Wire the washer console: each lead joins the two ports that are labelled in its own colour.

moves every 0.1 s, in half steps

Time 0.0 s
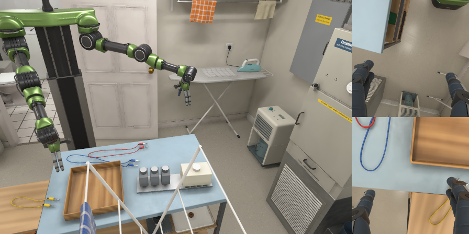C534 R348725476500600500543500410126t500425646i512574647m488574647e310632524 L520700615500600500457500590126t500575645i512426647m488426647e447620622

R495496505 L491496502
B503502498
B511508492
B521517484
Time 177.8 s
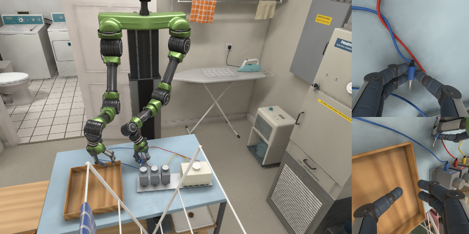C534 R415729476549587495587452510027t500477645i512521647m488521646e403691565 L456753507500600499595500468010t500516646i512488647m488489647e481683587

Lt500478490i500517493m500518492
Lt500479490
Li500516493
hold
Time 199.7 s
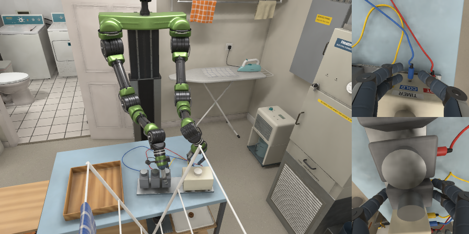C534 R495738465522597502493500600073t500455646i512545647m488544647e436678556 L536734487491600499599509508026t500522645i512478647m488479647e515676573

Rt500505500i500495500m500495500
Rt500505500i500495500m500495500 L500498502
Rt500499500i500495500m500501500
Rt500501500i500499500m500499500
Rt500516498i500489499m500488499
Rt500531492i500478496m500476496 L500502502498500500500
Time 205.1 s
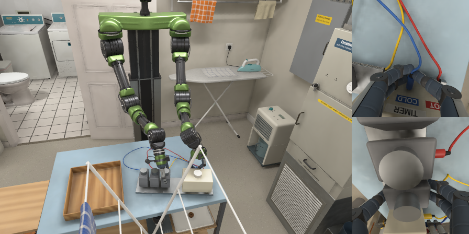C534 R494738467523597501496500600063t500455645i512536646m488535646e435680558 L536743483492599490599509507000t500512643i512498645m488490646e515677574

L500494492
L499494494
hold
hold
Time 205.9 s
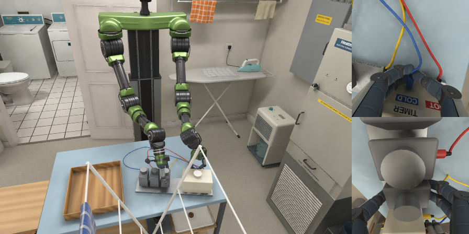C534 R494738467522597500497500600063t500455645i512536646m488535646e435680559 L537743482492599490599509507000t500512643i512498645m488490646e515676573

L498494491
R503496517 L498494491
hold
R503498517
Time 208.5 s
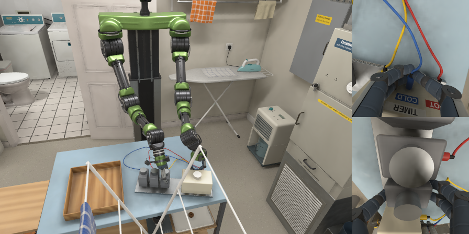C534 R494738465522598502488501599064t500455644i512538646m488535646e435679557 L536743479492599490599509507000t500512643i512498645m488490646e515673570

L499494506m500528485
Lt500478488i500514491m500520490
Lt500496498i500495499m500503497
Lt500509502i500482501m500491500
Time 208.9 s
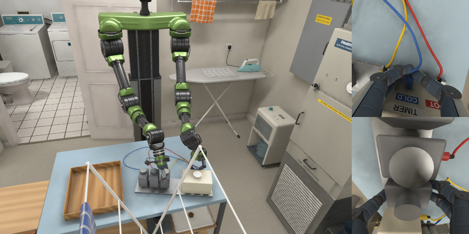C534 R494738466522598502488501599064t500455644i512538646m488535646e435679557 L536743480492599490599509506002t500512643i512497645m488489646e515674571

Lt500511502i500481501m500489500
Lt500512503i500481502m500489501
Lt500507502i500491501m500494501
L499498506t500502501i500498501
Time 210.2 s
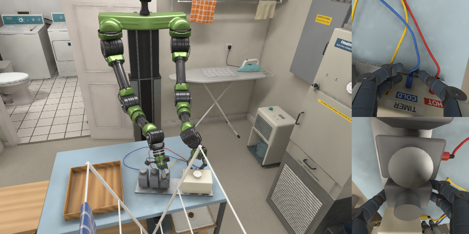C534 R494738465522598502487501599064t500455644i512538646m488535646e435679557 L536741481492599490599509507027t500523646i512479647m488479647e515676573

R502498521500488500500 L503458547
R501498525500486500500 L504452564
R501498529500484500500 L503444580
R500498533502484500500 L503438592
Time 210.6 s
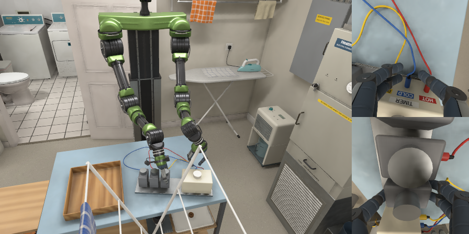C534 R494738466522597502486501599064t500454644i512537646m488533646e434680558 L537734489492599489599509507027t500523646i512479647m488479647e515683581

R499498536502482500500 L502438594
R501498539502482502500 L502442588
R501498539500482502500 L503452570
R503498539500482502500 L502464551
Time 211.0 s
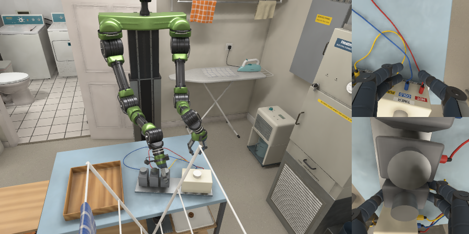C534 R493738468522598503483501599065t500451644i512535646m488530646e433681559 L537726503492599489599509507027t500523646i512479647m488479647e515690592

R503500537502482500500
R503500535
R504502531504484501500 L500494508
hold
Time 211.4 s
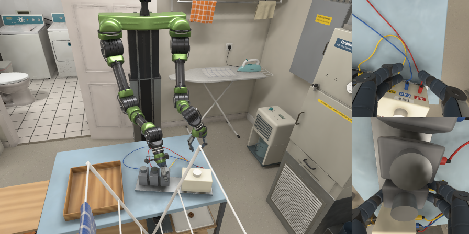C534 R493738470522597502481502598065t500450644i512535646m488530646e432683561 L538723506492599490599509507027t500523646i512479647m488479647e515691594

hold
hold
hold
hold
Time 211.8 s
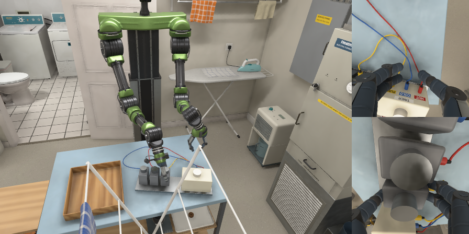C534 R493738470522597503481501598065t500450644i512535646m488530645e432683561 L538723506492599490599509507027t500523646i512479647m488479647e515691594

hold
hold
L502496509
hold
R504500523
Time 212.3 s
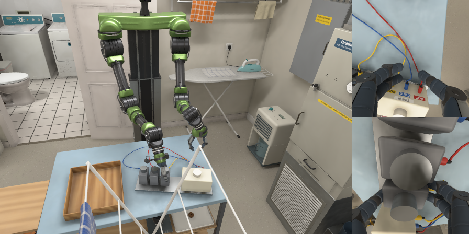C534 R493738470522597503481501598065t500450644i512535646m488530645e432683561 L538723506492599490599509507027t500523646i512479647m488479647e515691594

hold
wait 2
L500494502500502500500t500504500i500496500m500496500
L496492497500506498500t500512500i500488500m500488500
L496490489500516498500t500520500i500480500m500480500
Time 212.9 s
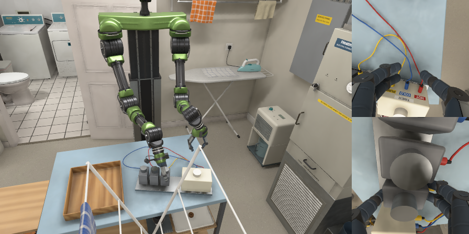C534 R493738470522598504481501598065t500450644i512535646m488530645e432683561 L538723505492599490599509505039t500529646i512473647m488473647e515691594

L494488480501524496500t500525500i500474500m500474500
L493486474501532496500t500527500i500472500m500472500
L490484468501536496500t500528499i500471499m500471499
L488482465501538496500t500525500i500476500m500476500
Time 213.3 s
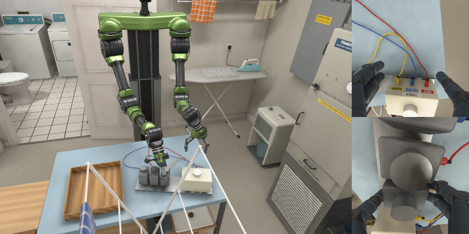C534 R493738470522598504481500598065t500450644i512535646m488530645e432683561 L537721501492599492599507491095t500557646i512444647m488445647e514690591

L489480461501540496500t500516500i500484500m500484500
L489482463501540494500t500510499i500490499m500490499
L489482463501540494500
L489484463499540494500
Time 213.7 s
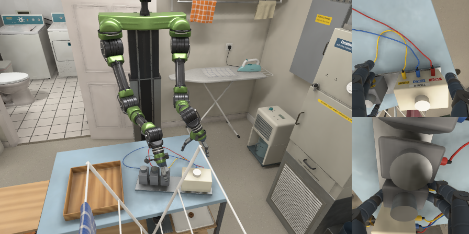C534 R493738470522598504481500598065t500450644i512535646m488530645e432683561 L535719494494600496594504466126t500575645i512427647m488427647e514687586

L489488461499540496500t500501500
L487490461499542496500i500499500m500499500
L487494461499542496500
L487494461499540494500
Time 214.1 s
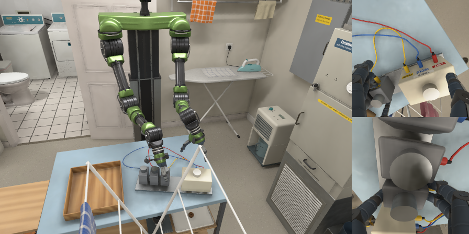C534 R493738470522598504481500598065t500450644i512535646m488530645e432683561 L533718486495600497584502446126t500575646i512426646m488426646e514684583

L487496461499540494500
L487496463499540494500
L487496463497540495500
L487496463497540495500
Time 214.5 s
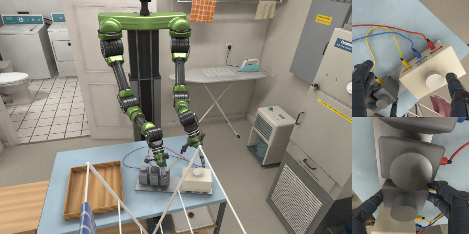C534 R493738470522598504481500598065t500450644i512535646m488530645e432683561 L531718479498600498570500428126t500575646i512426646m488426646e513682579

L487496463497540495500
L487496461497542495500
L487498463497542495500
L489500461497540495500
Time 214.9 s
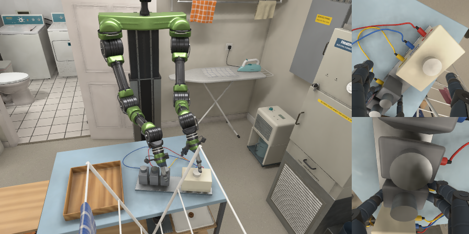C534 R493738470522598504481500598065t500450644i512535646m488530645e432683561 L529718472500600497551497414126t500575646i512426646m488426646e513679576

L493504464494540497500
L494508468496536497500
L497510473496534497500
L497508481496526497500
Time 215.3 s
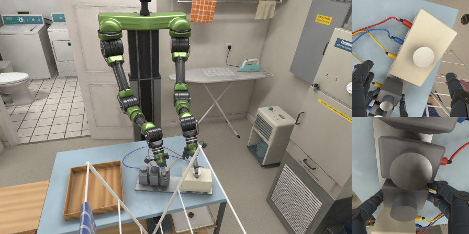C534 R493738470522598504481500598065t500450644i512535646m488530645e432683561 L527720466501600496533495406126t500575646i512426646m488426646e514676573

L500506490496518499500
hold
L502498502498504500500
hold
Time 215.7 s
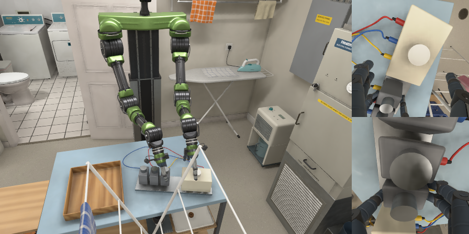C534 R493738470522598504481500598065t500450644i512535646m488530645e432683561 L528721464502600494527494404126t500575646i512426646m488426646e515675572

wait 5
L499496508
hold
hold
hold
L503500507
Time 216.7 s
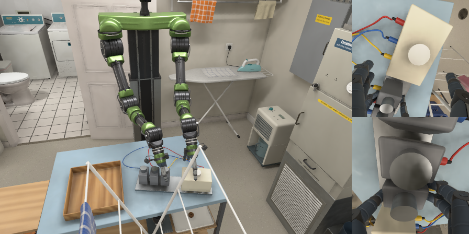C534 R493738470522598504481500598065t500450644i512535646m488530645e432683561 L527721465502600494527494404126t500575646i512426646m488426646e514675572

L503506507
L505520507
L503530507
L503542507
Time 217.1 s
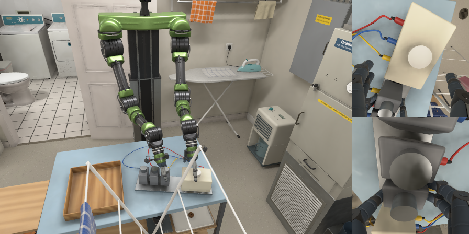C534 R493738470522598504481500598065t500450644i512535646m488530645e432683561 L528725465502600494527494404126t500575646i512426646m488426646e515675572

L503546507
L503546507
L503540507
L501532506
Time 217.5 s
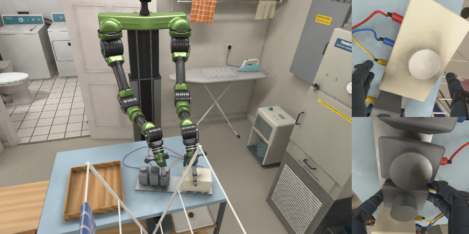C534 R493738470522598504481500598065t500450644i512535646m488530645e432683561 L528733465502600494527494404126t500575646i512426646m488426646e515676572

L501524506t500496500i500505500m500505500
L499516506t500495500m500506500
L501508506i500505500
L501502506t500496500i500505500m500505500
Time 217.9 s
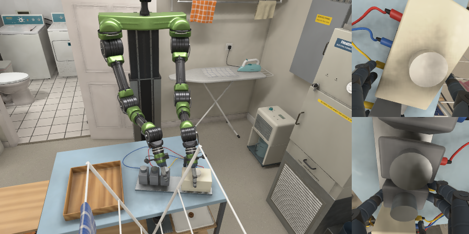C534 R493738470522598504481500598065t500450644i512535646m488530645e432683561 L528736465502600494527494404122t500570646i512431647m488432647e515676572

L501498506t500496500i500505500m500505500
Lt500496500i500505500m500505500
Lt500496500i500504500m500505500
Lt500501500i500504500m500505500
Li500504500m500505500
Li500504500m500505500
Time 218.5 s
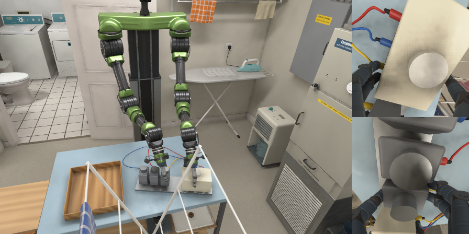C534 R493738470522598504481500598065t500450644i512535646m488530645e432683561 L528736465502600494527494404111t500568646i512440647m488441647e515676572

Li500504500m500505500
Li500504500m500505500
Li500505500m500499500
Li500505500m500499500
Li500505500
Li500505500
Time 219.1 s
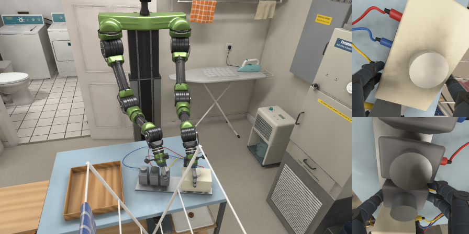C534 R493738470522598504481500598065t500450644i512535646m488530645e432683561 L528736465502600494527494404107t500569646i512447647m488442646e515676572

Li500505500
L500496508i500505500
L500496512500498500500i500505500
R506500520500488500500 L499496518500496500500t500493502i500505500m500506501
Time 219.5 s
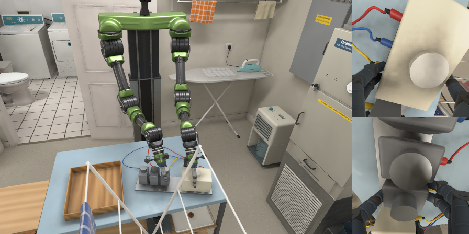C534 R493738470522598504481500598065t500450644i512535646m488530645e432683561 L528736465502600494527494404105t500569646i512451647m488442646e515676573

L500496522500494500500t500475503i500516499m500519501
R505500517500490500500 L499496528500492502500t500458502i500527497m500531499
R505500515 L500498535500492502500t500453500i500529496m500531498
R506500513500492500500 L498500540500490502500i500529496m500531498
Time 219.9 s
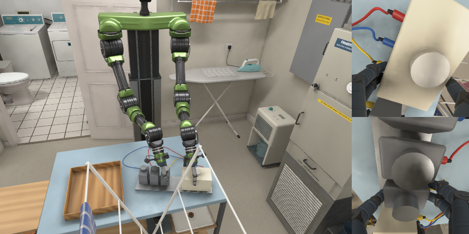C534 R493738471522597504481501598065t500452644i512536646m488532646e432683561 L528736466502600494529494405097t500565646i512455647m488447647e514678575

R504502511m500475493 L498500544500488500500
R504502511502496500500 L497502548502488500500
R504502509t500543489i500467491m500471492 L497502548502486502500t500455501
R502504509504498503500i500465490m500469490 L497506548
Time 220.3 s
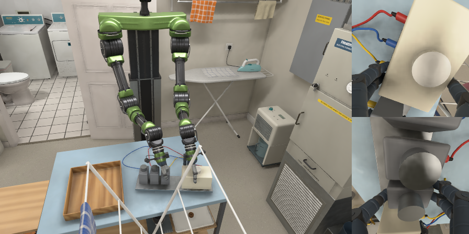C534 R493737471523597502480503598064t500457643i512541647m488537647e432684562 L528735470503600493532492406096t500568644i512458647m488451648e514681578

R503506507 L497508546504486503500
R503506505506500503500 L498510544
L498510540504488503500
hold
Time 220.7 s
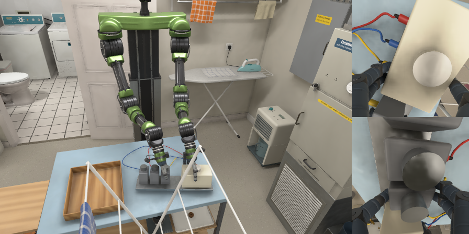C534 R493737471522598501479503598064t500459643i512542647m488539647e432684562 L528734472503600492535492407096t500570643i512461647m488453648e513683580

hold
R503504505506502501500 L498514530
hold
hold
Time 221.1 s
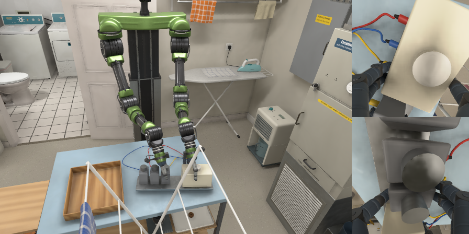C534 R493738471522598502479503598064t500459643i512542647m488539647e432683562 L528734473503600492536491407095t500570643i512461647m488453648e513683581

hold
hold
hold
hold
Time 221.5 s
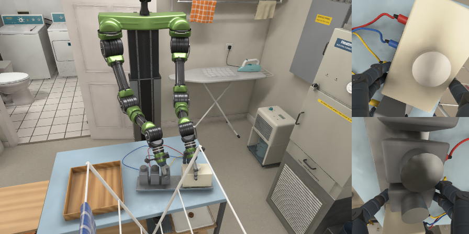C534 R493738470522598503479502598064t500459643i512542647m488539647e432683561 L528734473503600492537492407095t500570644i512461647m488453648e513683581

hold
hold
hold
hold
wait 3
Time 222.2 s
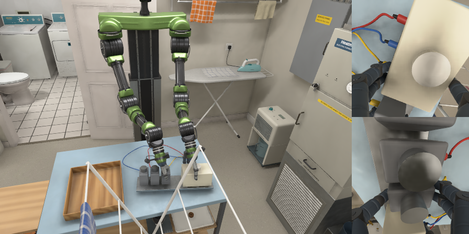C534 R493738470522598503478502598064t500459643i512541647m488539646e432683561 L528734474502600493538493408095t500569644i512461647m488454648e513683581

hold
hold
hold
R502502509t500539490i500465491m500465490
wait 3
R503502507 L495514517
R503502507504506501500 L495514515
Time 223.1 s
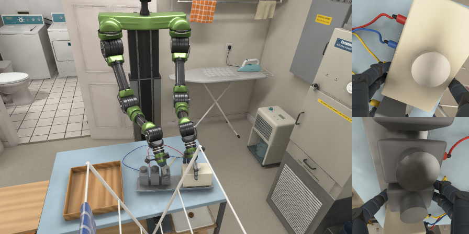C534 R493738470522598503478502598064t500458644i512540647m488538646e432683561 L528734474502600493538493408095t500569644i512461647m488454648e513683581

R503502505504508501500 L496514509
R504502503 L497512507
R504502501504510501500 L497512504
R502502500 L495512503
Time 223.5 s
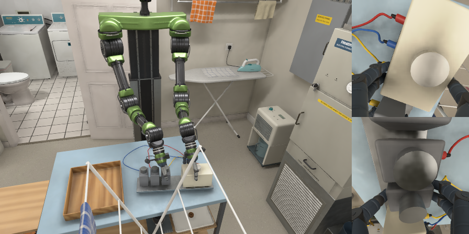C534 R494738470521598503480501598064t500458644i512539646m488537646e433682560 L528734473502600494538494408095t500567644i512459647m488452648e514682579

R502502500502510500500 L496512501
R502502500 L496512501
R502500502502510498500 L496512501
R502500502 L496512501
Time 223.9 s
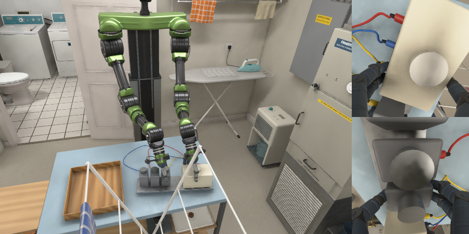C534 R494738469521598503482501598063t500457644i512538646m488537646e434681559 L529734471502600495538495408094t500566645i512458647m488451647e514680577

R502500502 L496510501
R502500502500508500500 L496510501t500457501i500527495m500528497
R501500504500508500500 L495510503
R503500505500508500500 L495510505
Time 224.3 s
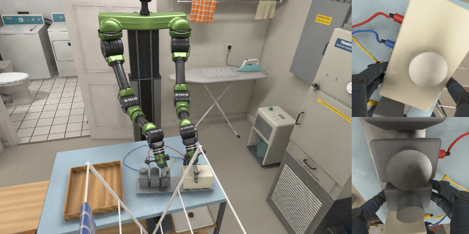C534 R494738468522598503484501599063t500456644i512537646m488536646e434680559 L529734469502600496538495407094t500565645i512457647m488450647e514678575

hold
Rt500533493i500477495m500475493 L496510509t500468503i500521497m500522499
Rt500512499i500492499m500491499 Lt500489502i500507500m500508500
Rt500499500i500501500m500501500 Lt500501500i500499500m500499500
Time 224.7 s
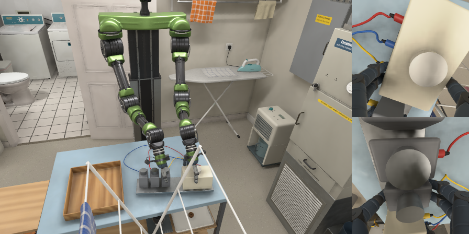C534 R494738467522598502485501599064t500455644i512537646m488536646e434680558 L529734468502600495537495407095t500566645i512457647m488450647e514678575

Rt500498500i500502500m500502500 L495510513t500502500i500498500m500498500
Rt500499500i500504500m500504500 Lt500500501i500496500m500496500
Rt500499500i500506500m500506500 Lt500498502i500494500m500494500
Rt500494501i500515501m500516501 Lt500500504i500479500m500484500
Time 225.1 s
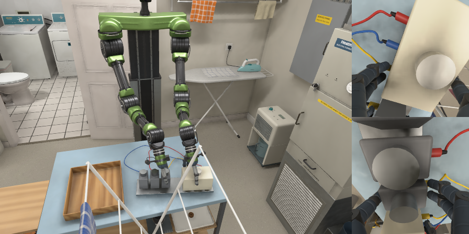C534 R494738467522598503487500599075t500447644i512540646m488538646e434680559 L528736468502600495538495407110t500577642i512454647m488447647e514678575

Rt500493501i500514500m500515500 Li500479500m500483499
Rt500495501i500511500m500512500 Lt500494505i500480499m500486499
Rt500498501 Lt500490506i500489499
Lt500487507
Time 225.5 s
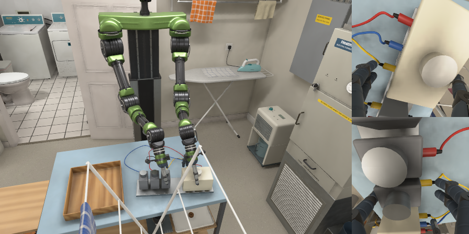C534 R494738468522598502487501599097t500438645i512553646m488553646e434680559 L528735469502600494538493408126t500584642i512431647m488430647e514679576

Rt500502501 Lt500485507
Rt500503501 Lt500484507
Rt500503501 Lt500484506
Rt500504501 Lt500484506
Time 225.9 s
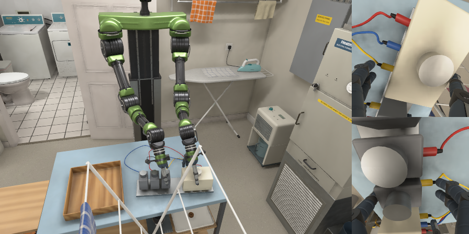C534 R494738468522598502487500599097t500439646i512553646m488553646e434680559 L528735468502600493538492408126t500579644i512429646m488429647e514679576

Lt500484505
Rt500504500 Lt500484505
R497494506 L497502514t500484505
R497488506t500504500 L497496514
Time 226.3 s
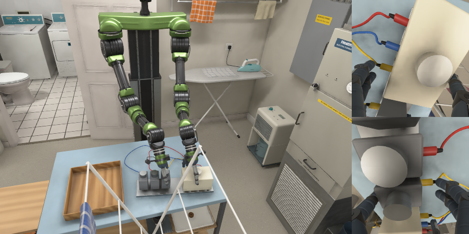C534 R494738468522598502487500599096t500441646i512553646m488553646e434680559 L528735468502600493538492408126t500576645i512429646m488429647e514679576

R497474506 L497482514t500485505
R497458506t500505500 L497466516t500485505
R497438507 L497442516t500485505
R494424509 L497428518
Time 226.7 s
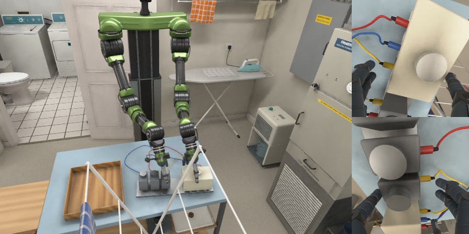C534 R494734468522598503487500599096t500440645i512553646m488553646e434681559 L528731468502600494538493408126t500573646i512429646m488429647e514679576

R492418519 L497422526t500488504
R488422530 L497424536t500502500
R482436552 L499438557t500511497
R478450573 L500452577t500511496
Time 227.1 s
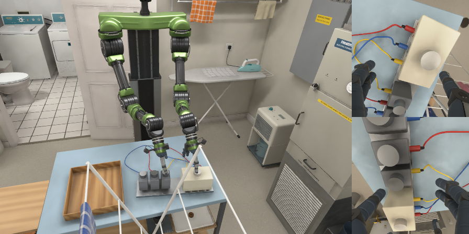C534 R492721472522598502487501599091t500445645i512553646m488553646e433682561 L528719474502600493538493408120t500566649i512429646m488429647e514681579

R474464595 L499466600t500506497
R471472609 L499472614
R472480607 L499478614
R473484597 L499484602
